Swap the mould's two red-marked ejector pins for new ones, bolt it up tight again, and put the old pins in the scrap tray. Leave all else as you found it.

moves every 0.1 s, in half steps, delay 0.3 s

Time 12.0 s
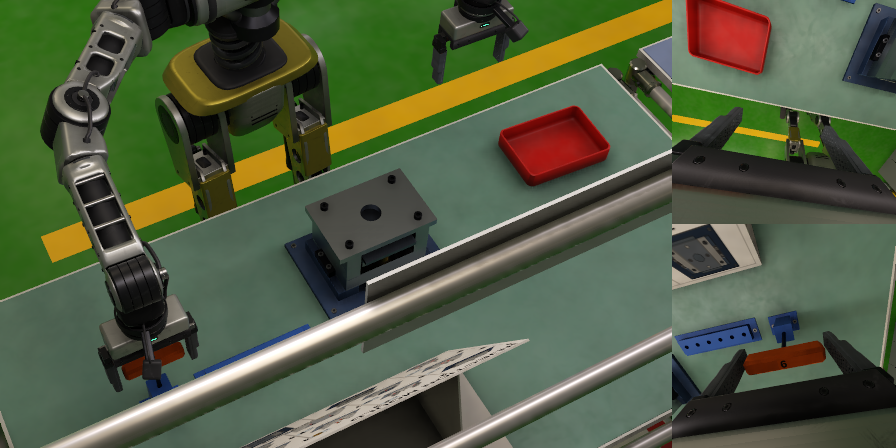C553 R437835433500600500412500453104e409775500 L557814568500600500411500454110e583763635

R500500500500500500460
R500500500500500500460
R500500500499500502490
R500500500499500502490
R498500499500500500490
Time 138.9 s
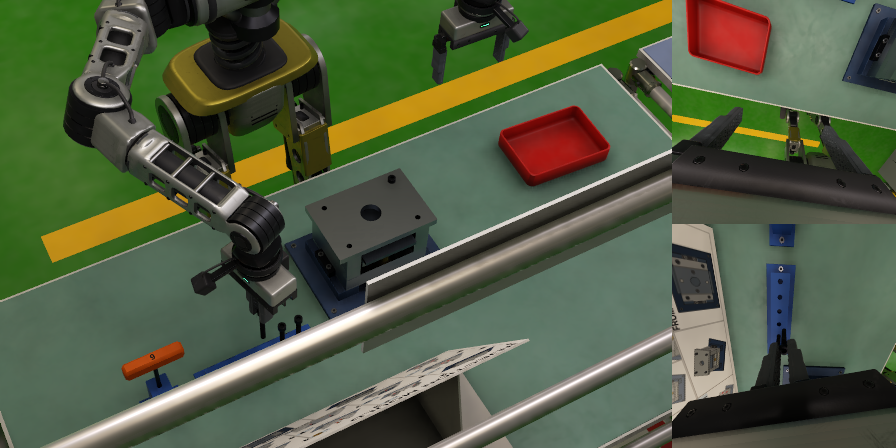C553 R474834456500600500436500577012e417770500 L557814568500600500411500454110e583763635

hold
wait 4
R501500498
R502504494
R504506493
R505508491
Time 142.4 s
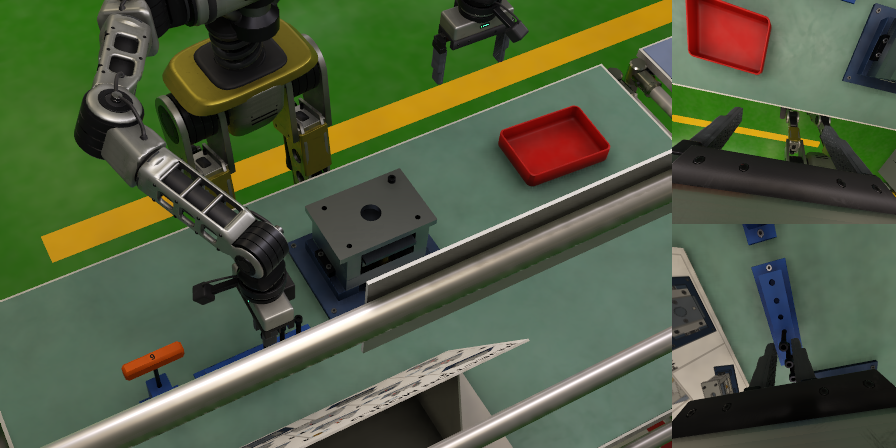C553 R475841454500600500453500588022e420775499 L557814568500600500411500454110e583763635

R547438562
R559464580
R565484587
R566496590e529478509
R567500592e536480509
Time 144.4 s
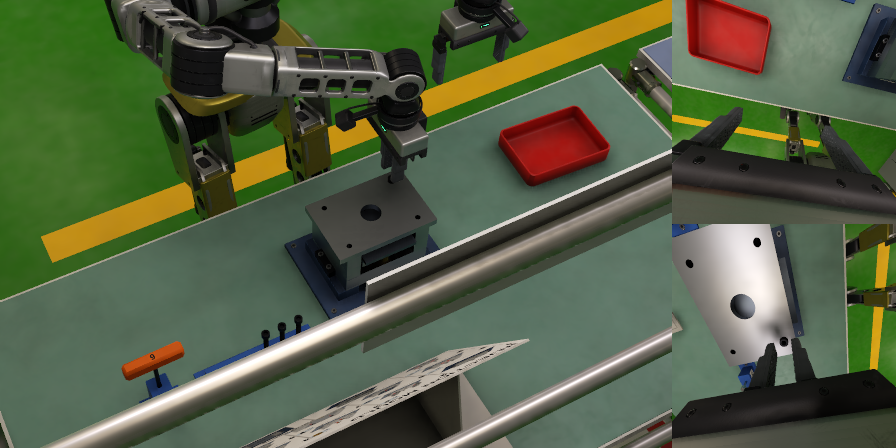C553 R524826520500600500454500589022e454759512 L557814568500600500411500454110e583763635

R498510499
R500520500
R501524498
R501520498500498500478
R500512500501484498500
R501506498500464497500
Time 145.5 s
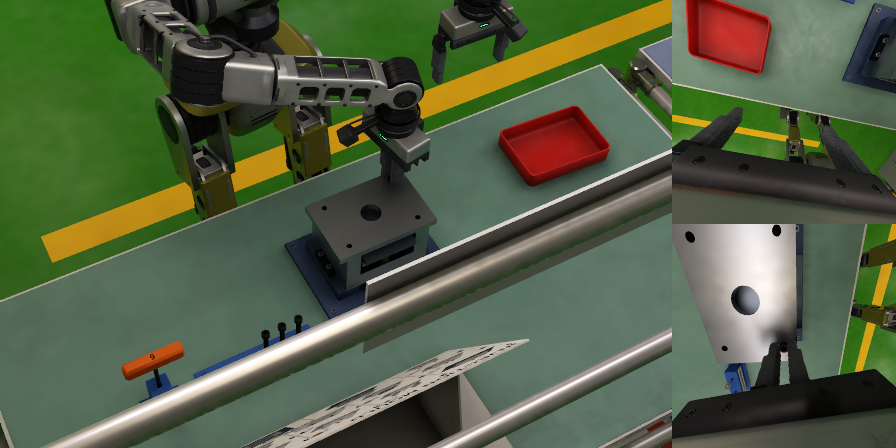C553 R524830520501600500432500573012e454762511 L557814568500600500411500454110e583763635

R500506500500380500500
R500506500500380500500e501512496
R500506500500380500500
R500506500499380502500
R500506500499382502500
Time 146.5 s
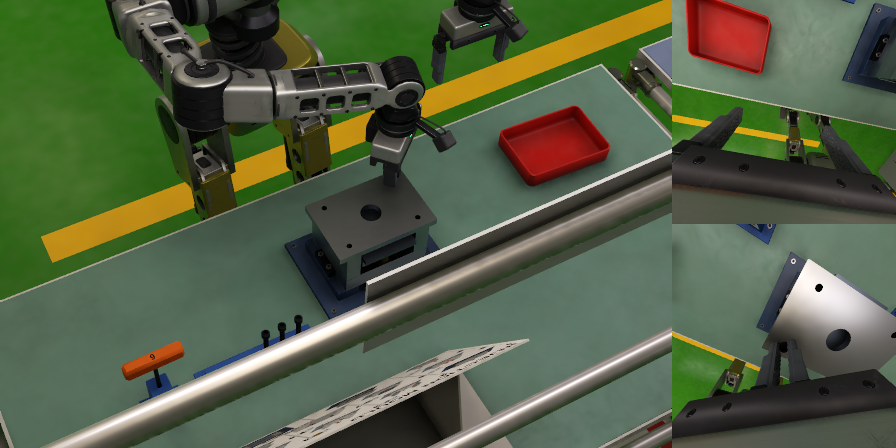C553 R524830520501600500475500403012e453771508 L557814568500600500411500454110e583763635

R500506500500380500500
R498506499499380502500
R500506500499380502500e498506499
R500506500500380500500
R500506500502380501500
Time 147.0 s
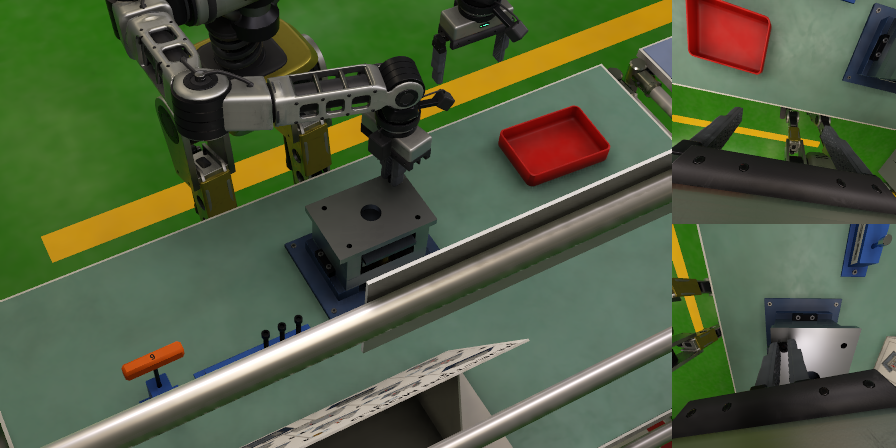C553 R524830520501600500574499433012e453774507 L557814568500600500411500454110e583763635

R500506500500382503500
R501506498499382502500
R501506498500380500500
R501506498500380500500
R501506498500380500500
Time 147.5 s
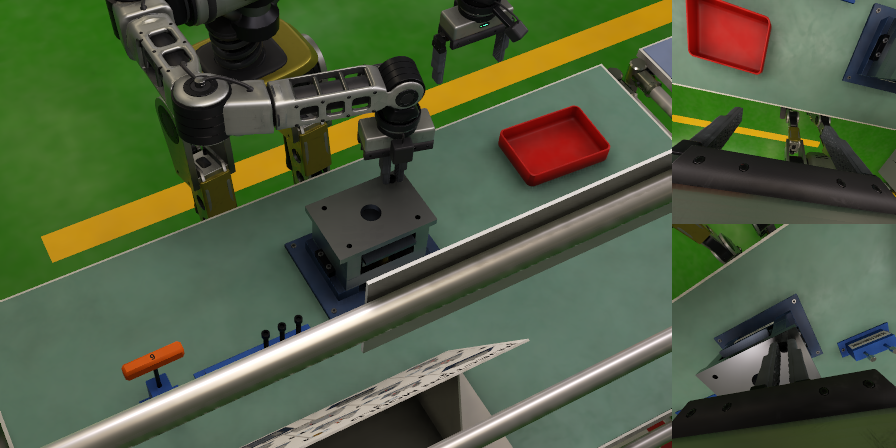C553 R524830520500600500594500534012e453776507 L557814568500600500411500454110e583763635

R501506498500388500500
R501506498500428500500
hold
hold
hold
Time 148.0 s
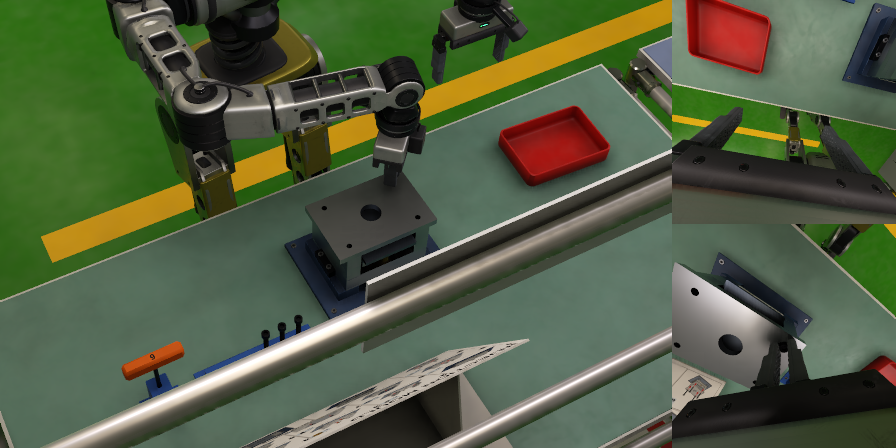C553 R524830520501600500516500599012e453779506 L557814568500600500411500454110e583763635

R501500498
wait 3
R501504498500514500510
R500504500500536500500
R500504500500570500500
R500500500500600500500
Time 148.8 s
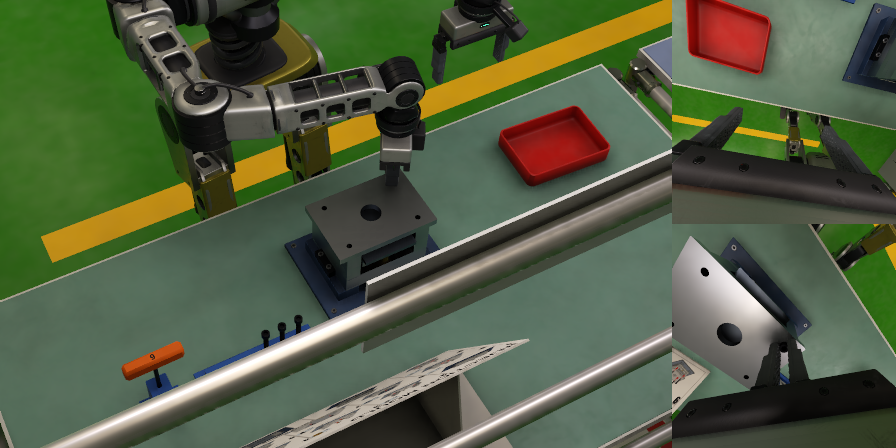C553 R524830520501600500506500600017e453779506 L557814568500600500411500454110e583763635

R500500500500614500500
R500500500500618500500
R500502500500618500500
R500500500500618500500
R500500500500618500500
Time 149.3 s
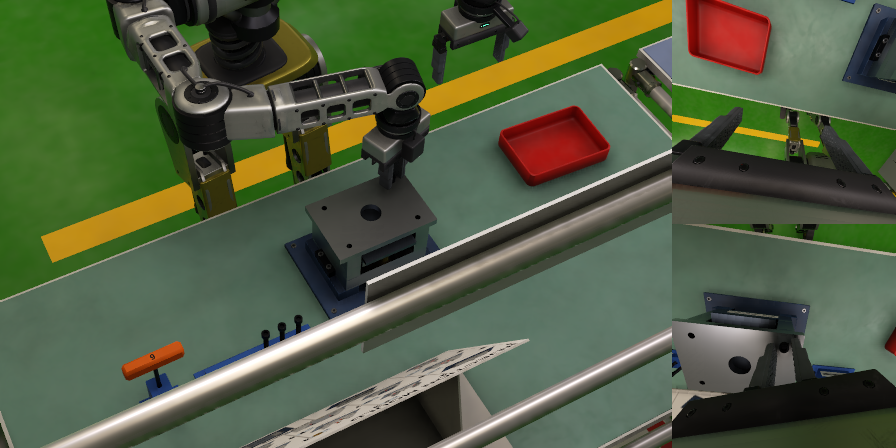C553 R524830520500600500575500567022e454778506 L557814568500600500411500454110e583763635

R500500500500618500500
R500500500500618500500e499488502
R500500500500618500500
R500500500498618499500
R499502502498616499500
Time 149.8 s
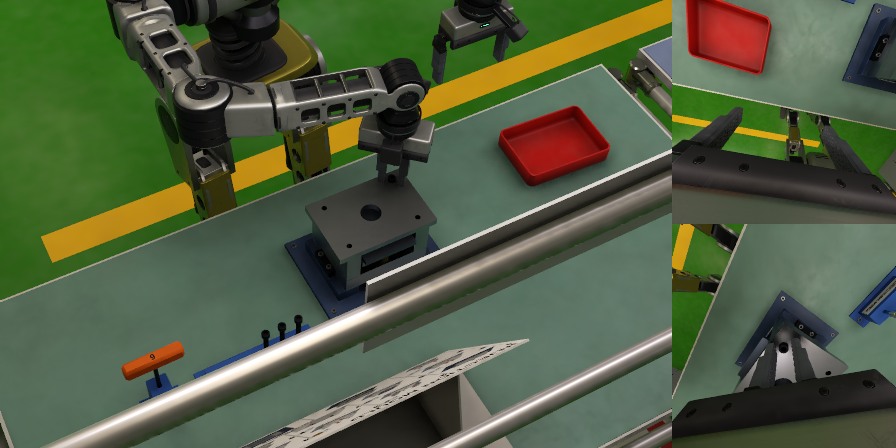C553 R524831520500600500594500465022e454777507 L557814568500600500411500454110e583763635

R500500500500616500500
R500500500501618498500
R500500500500618500500e502484504
R500500500500618500500
R502500501500618500500
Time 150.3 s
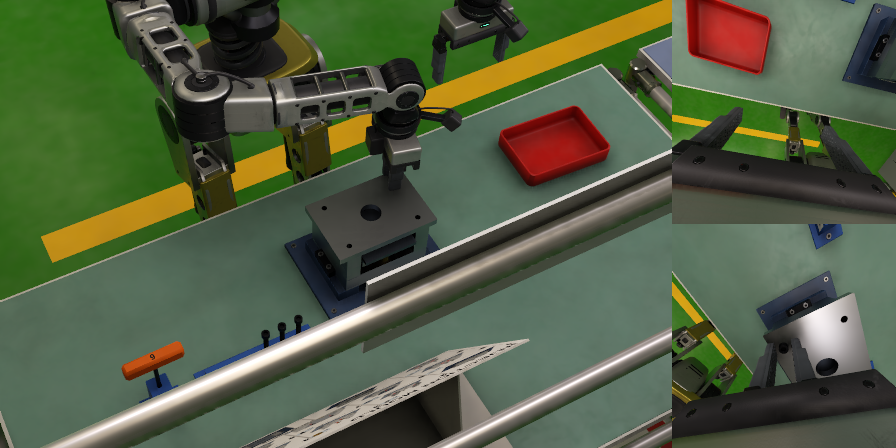C553 R524831520500600500525500403022e453774507 L557814568500600500411500454110e583763635

R500500500500618500500
R500500500500618500500
R500500500500618500500
R500500500500618500500
R500500500500618500500
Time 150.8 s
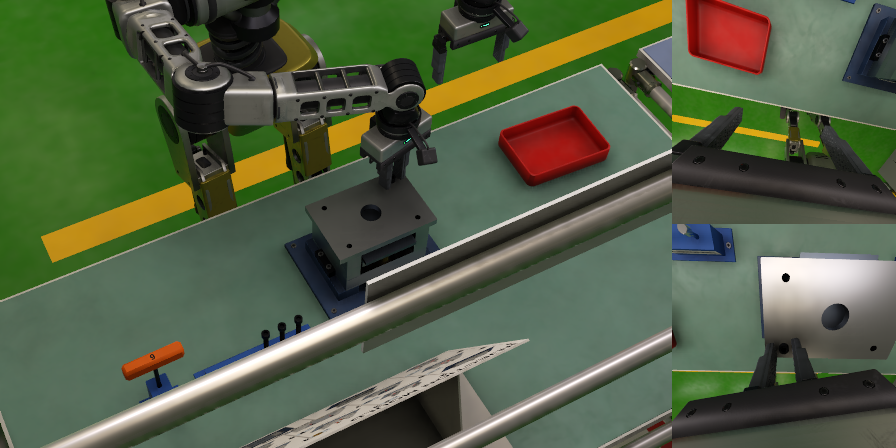C553 R524831520500600500419500441022e453771508 L557814568500600500411500454110e583763635

R500500500500618500500
R500500500500618500500
R500500500500618500500e501476508
R500500500500610500500
R500500500500570500500
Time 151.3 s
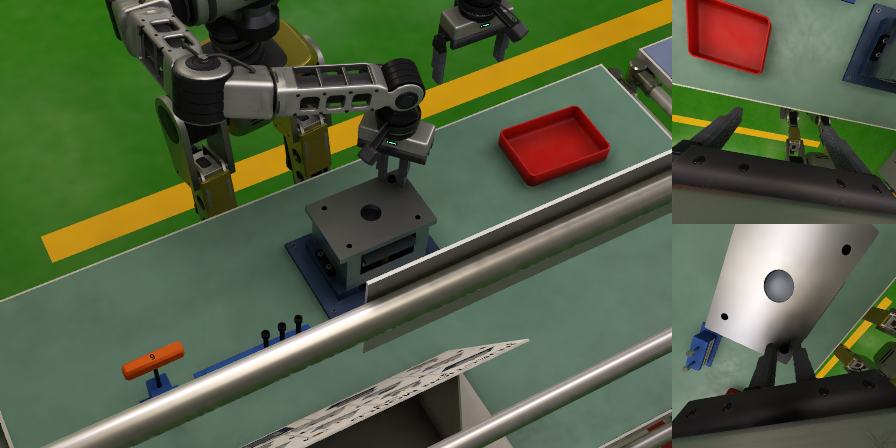C553 R524831520500600500410500543022e453768509 L557814568500600500411500454110e583763635

R500500500500526500500
hold
hold
R500500500500484500478
R500500500500462500500
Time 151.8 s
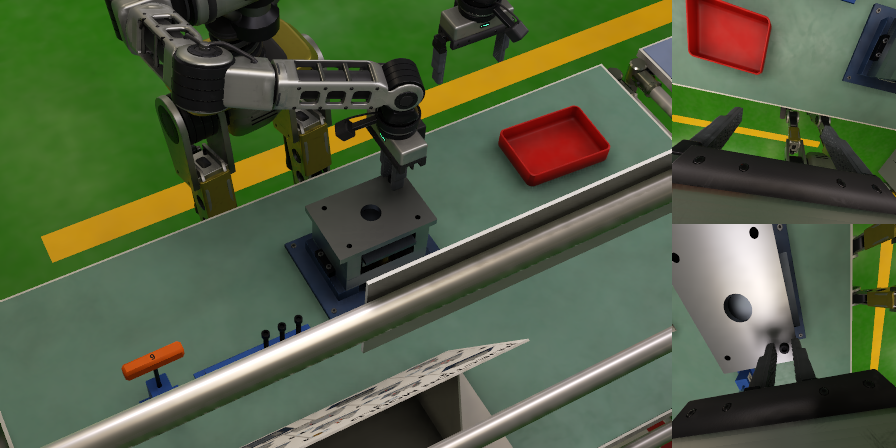C553 R524831520501600500454500589022e454764510 L557814568500600500411500454110e583763635

R500500500500428500500
R500500500500400500500
R500500500500386500500
R500500500500382500500
R500500500500382500500
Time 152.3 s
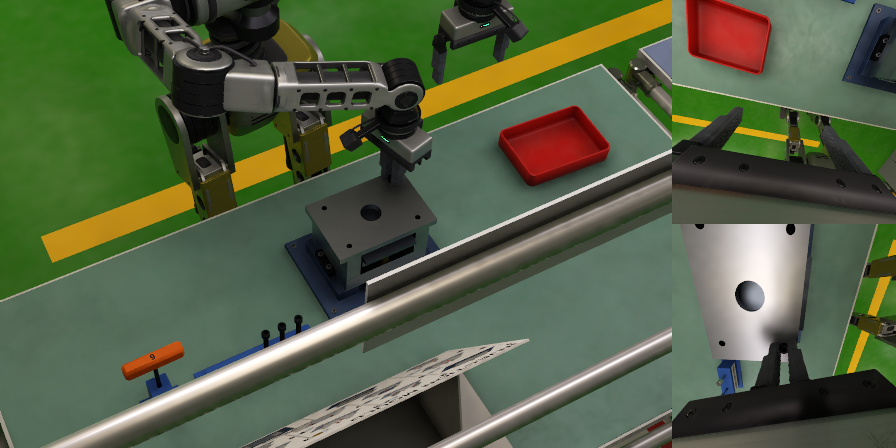C553 R524831520500600500424500565012e454765510 L557814568500600500411500454110e583763635

R500500500500382500500
R500500500500382500500
R500500500500380500500
R500500500500380500500
R500500500500382500500
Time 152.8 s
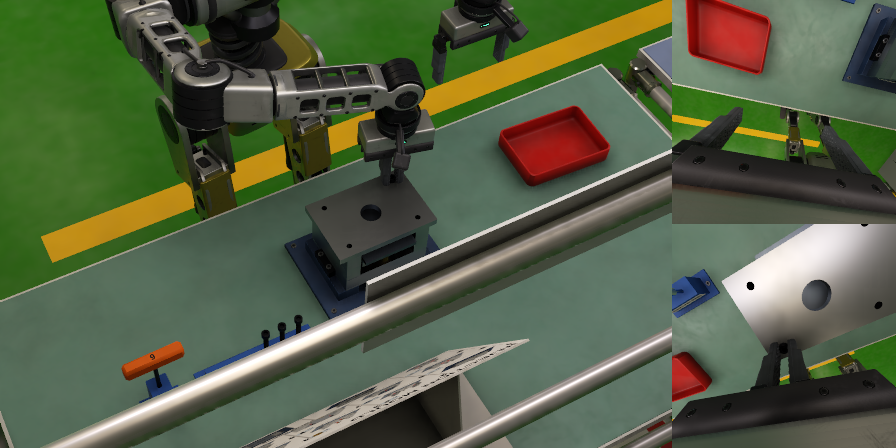C553 R524831520500600500407500464012e453770508 L557814568500600500411500454110e583763635

R500500500500382500500
R500500500500382500500
R500500500500382500500e498504499
R500500500500382500500
R500500500500380500500
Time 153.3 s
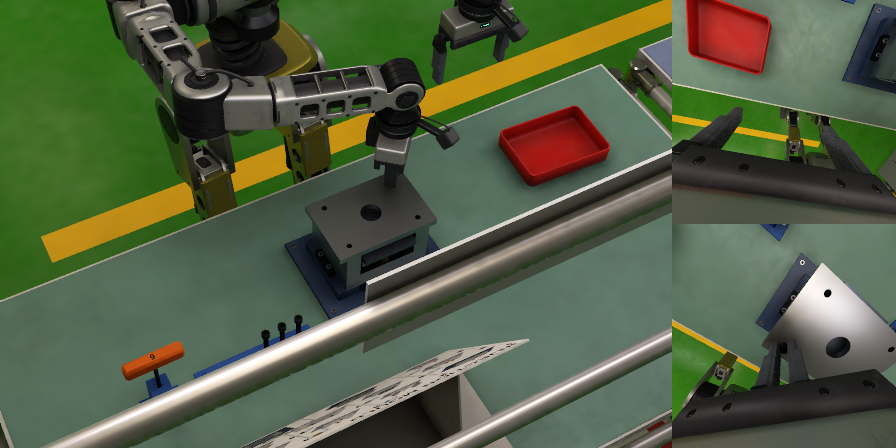C553 R524831520500600500489500401012e453774507 L557814568500600500411500454110e583763635

R500500500500380500500
R500500500500382500500
R500500500500382500500
R500500500500382500500
R500500500500382500500
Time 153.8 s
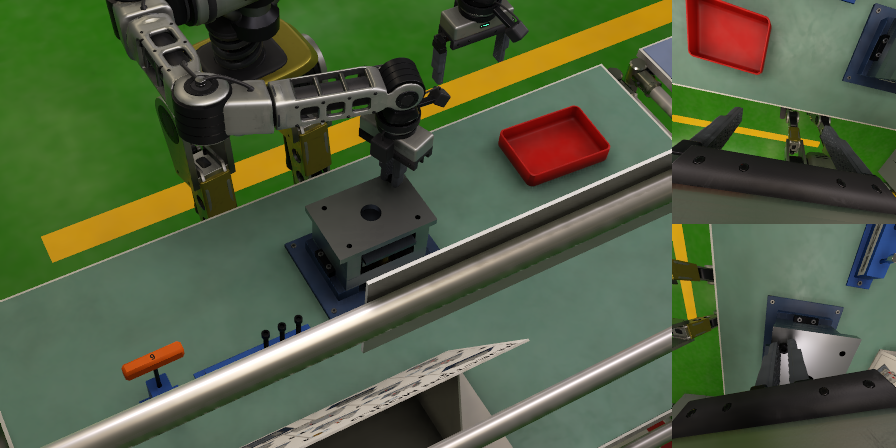C553 R524830520500600500583500444012e453776507 L557814568500600500411500454110e583763635

R500500500500382500500
R500500500500380500500
R500500500500380500500
R500500500500382500500
R500500500500382500500e500500500
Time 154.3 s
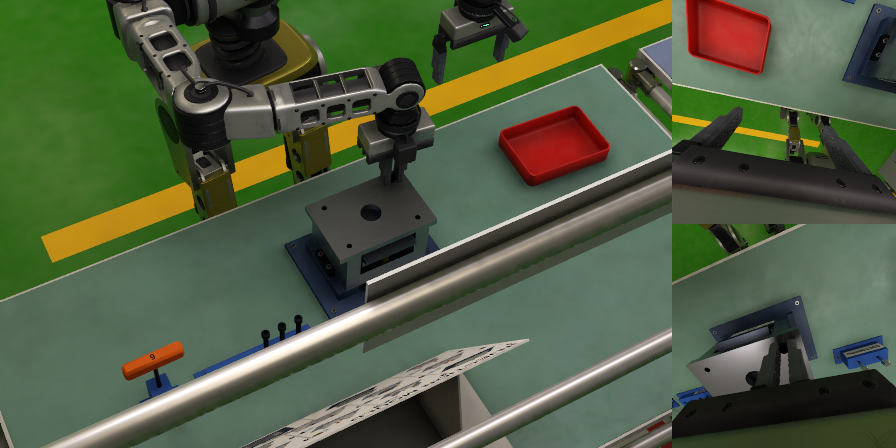C553 R524830520500600500588500547012e453778506 L557814568500600500411500454110e583763635

R500500500500390500500
R500500500500430500500
R500500500500472500500
hold
hold
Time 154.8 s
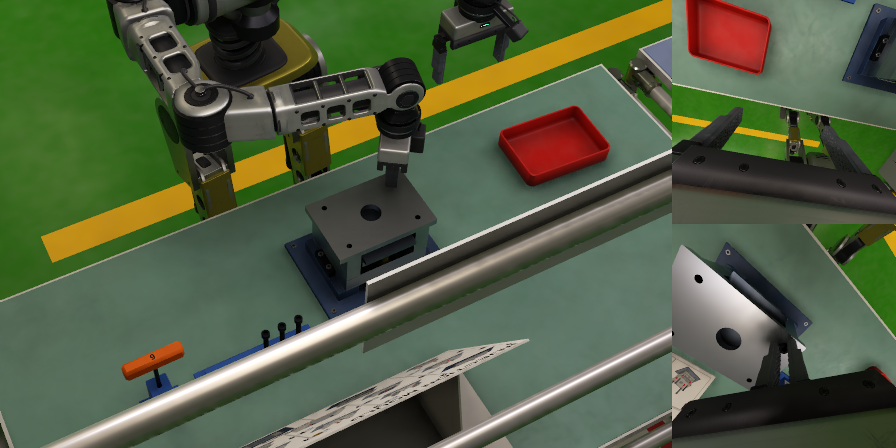C553 R524830520500600500506500600012e454779506 L557814568500600500411500454110e583762635

R500500500500516500510
R500500500500538500500
R500500500500572500500
R500500500500600500500
R500500500500614500500
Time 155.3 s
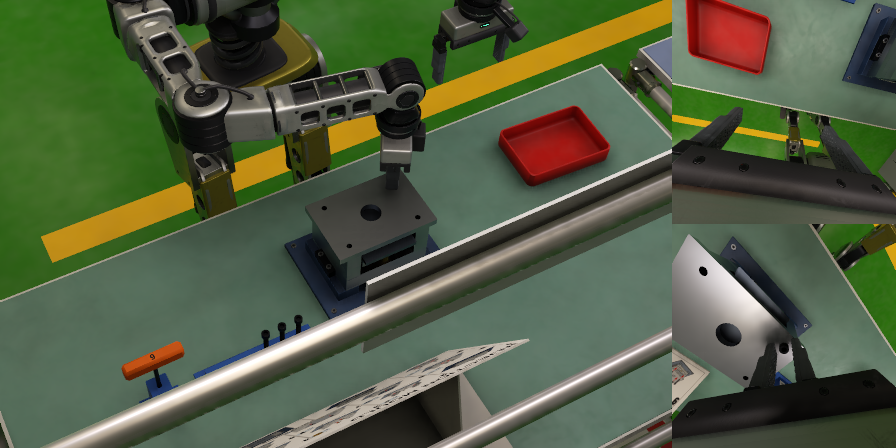C553 R524830520500600500508500600022e454779506 L557814568500600500411500454110e583763635

R500500500500618500500
R500500500500620500500
R500500500500620500500
R500500500500618500500e499486502
R500500500500618500500
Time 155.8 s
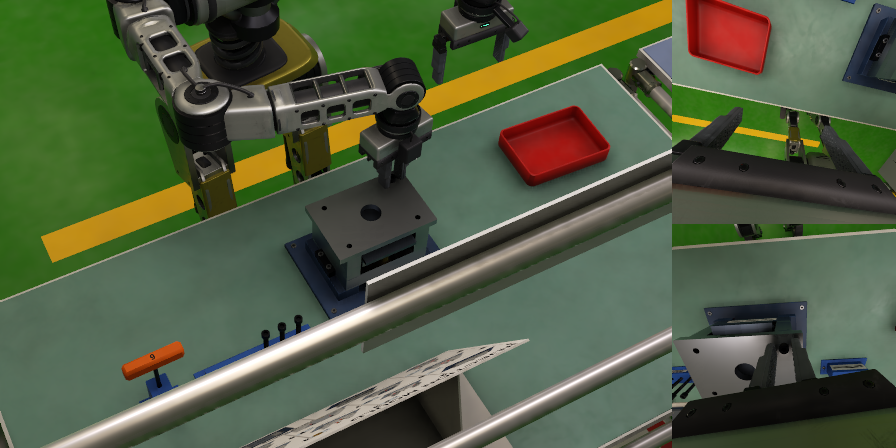C553 R524830520500600500586500552022e454779506 L557814568500600500411500454110e583763635

R500500500500618500500
R500502500500620500500
R500500500500620500500
R500500500500618500500
R500500500498618499500
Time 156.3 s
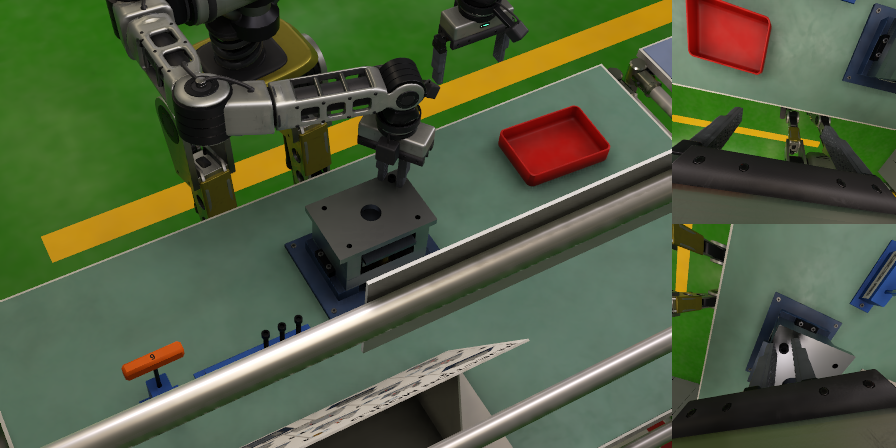C553 R524831520500600500586500448022e453776507 L557814568500600500411500454110e583763635

R500500500498618499500
R500500500500618500500
R500500500500620500500e499482504
R500500500500620500500
R500500500500618500500
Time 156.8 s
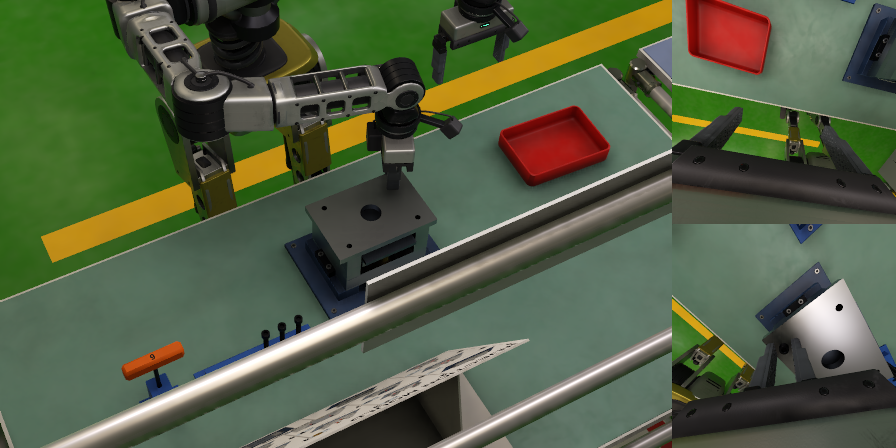C553 R524831520501600500494500400022e453774507 L557814568500600500411500454110e583763635

R500500500500618500500
R500500500500618500500
R500500500500618500500
R500500500500620500500
R500500500500620500500
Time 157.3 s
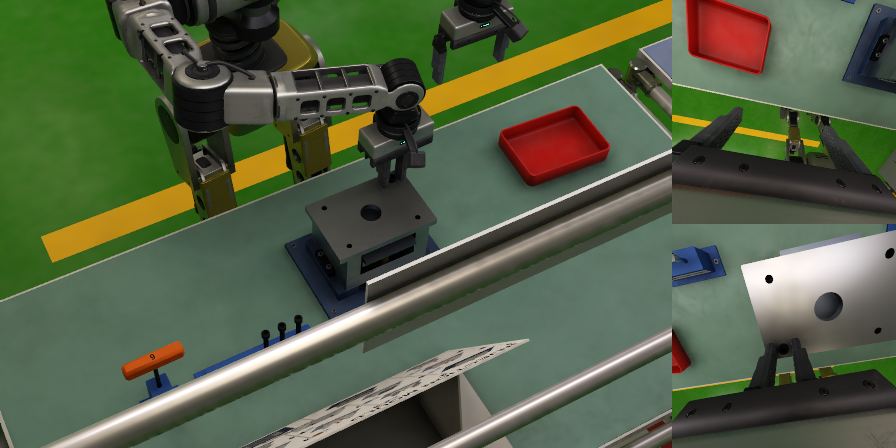C553 R524831520500600500414500450022e453771508 L557814568500600500411500454110e583763635

R500500500500618500500
R500500500500618500500
R500500500500610500500
R500500500500570500500
R500500500500528500500
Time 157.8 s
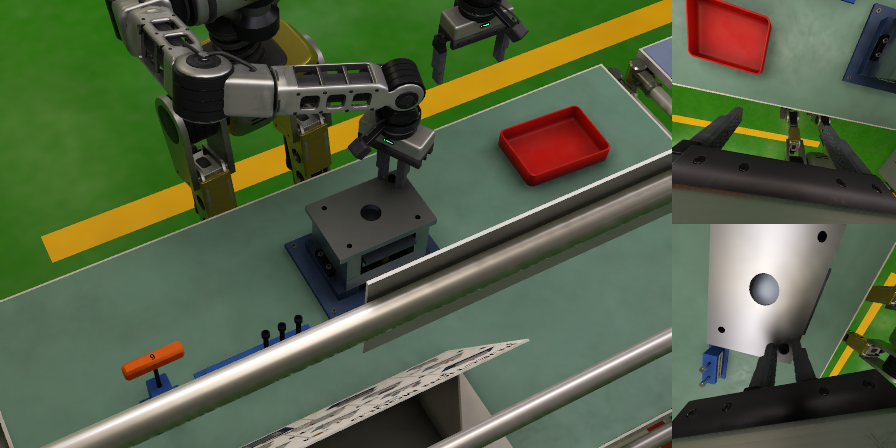C553 R524831520500600500421500562022e454767509 L557814568500600500411500454110e583763635

hold
hold
R500500500500484500478
R500500500500462500500
R500500500500428500500
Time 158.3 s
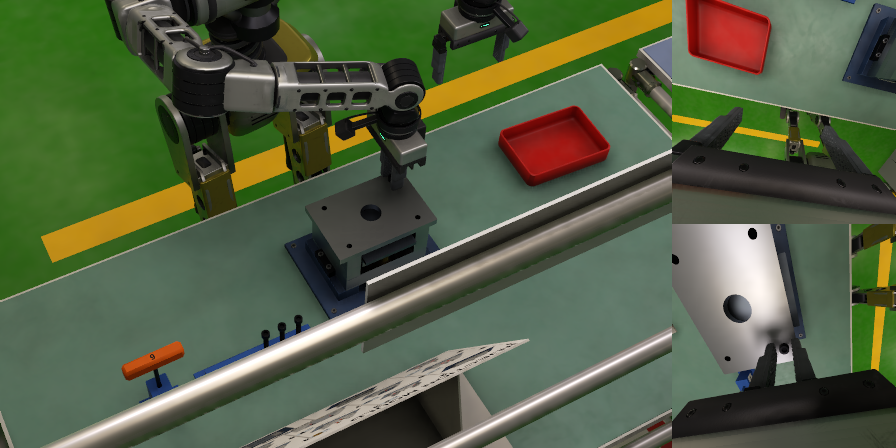C553 R524831520500600500454500589022e454765510 L557814568500600500411500454110e583763635

R500500500500400500500e498510496
R500500500500384500500
R500500500500382500500
R500500500500382500500
R501500498500380500500
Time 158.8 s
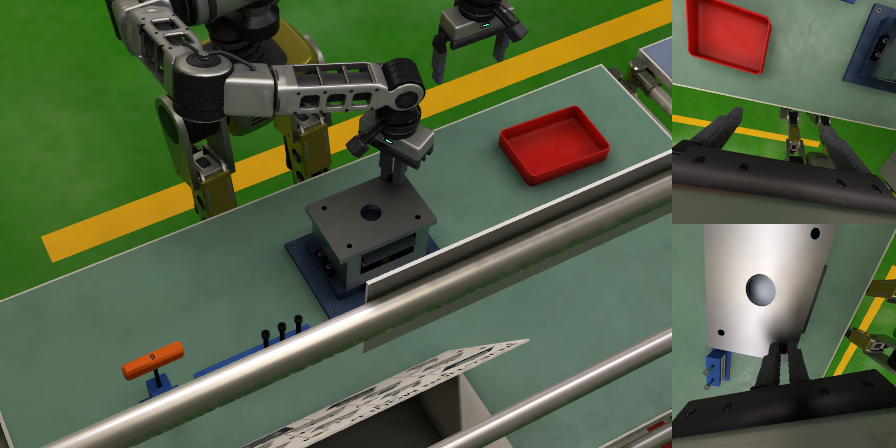C553 R524831520500600500413500549012e454767509 L557814568500600500411500454110e583763635

R501500498500380500500
R501500498500382500500
R501500498500382500500
R500500500500380500500
R500500500500380500500e498504499
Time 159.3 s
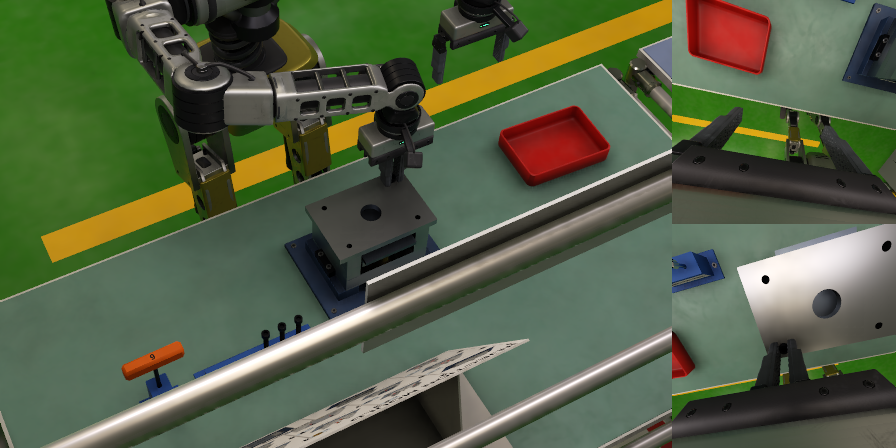C553 R524831520500600500417500445012e453771508 L557814568500600500411500454110e583763635

R500500500500382500500
R500500500500382500500
R500500500500380500500
R500500500500380500500
R500500500500382500500
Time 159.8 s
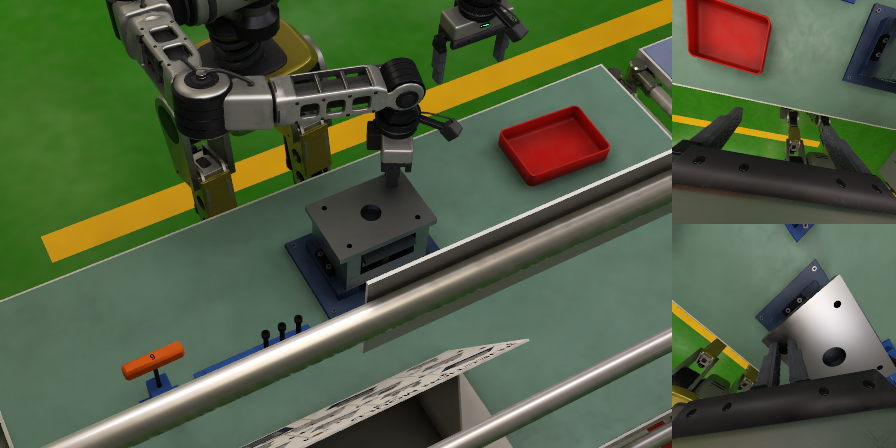C553 R524831520500600500510500400012e453773507 L557814568500600500411500454110e583763635

R500500500500382500500
R500500500500382500500
R500500500500380500500
R500500500500380500500
R500500500500382500500
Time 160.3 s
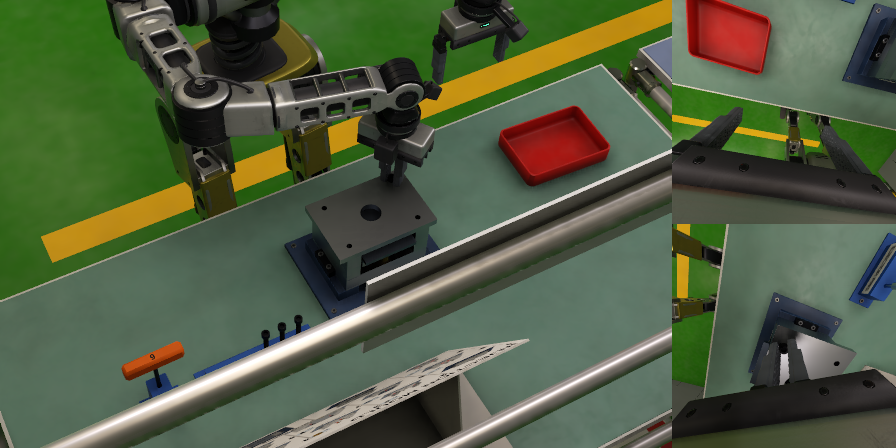C553 R524830520500600500593500463012e453777506 L557814568500600500411500454110e583763635

R500500500500382500500
R500500500500380500500e500500500
R500500500500380500500
R500500500500382500500
R500500500500390500500
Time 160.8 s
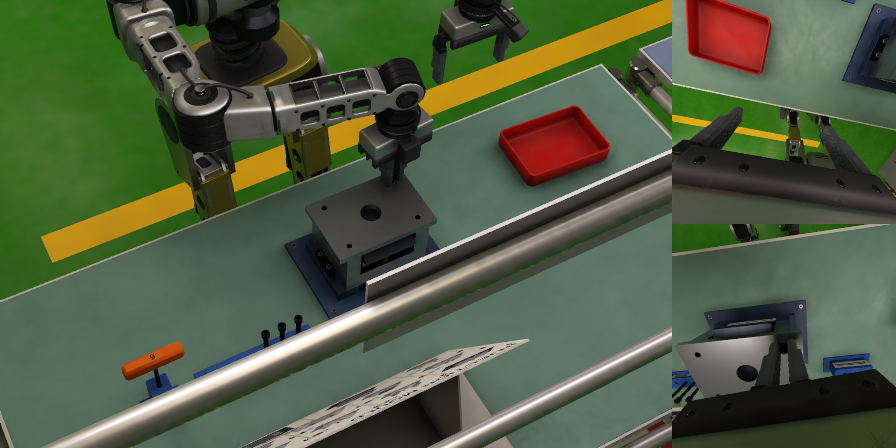C553 R524830520501600500576499565012e453779506 L557814568500600500411500454110e583763635

R500500500500430500500
R500500500500472500500
hold
hold
R500500500500516500510
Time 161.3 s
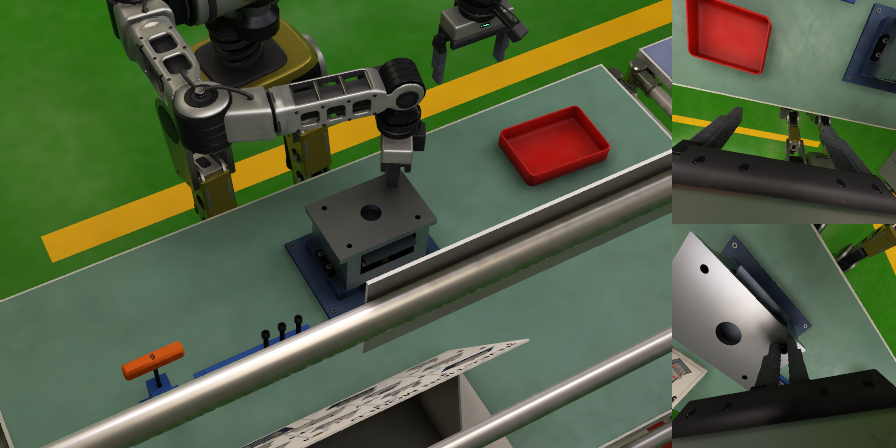C553 R524830520500600500501500600012e454780506 L557814568500600500411500454110e583763635

R500500500500538500500
R500500500500570500500
R500500500500598500500
R500500500500612500500
R500500500500614500500
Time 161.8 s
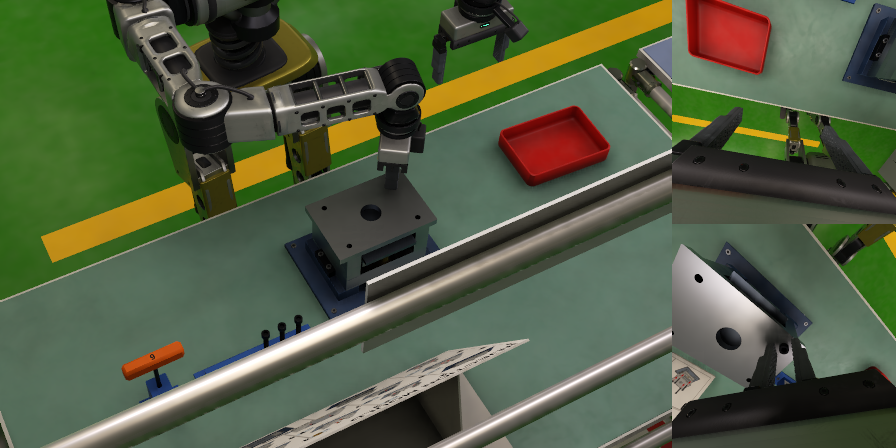C553 R524830520500600500512500599022e454780506 L557814568500600500411500454110e583763635

R500500500500614500500
R500500500500616500500e499488502
R500500500500616500500
R500500500500614500500
R500500500500614500500
